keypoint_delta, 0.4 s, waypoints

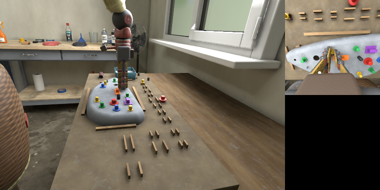R -79 248 698, 1 100 1, 22 1 -97, 10. Base. Camera 326, 2 39 92, 100 -5 0

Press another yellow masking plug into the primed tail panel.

R494523495500500490496500509
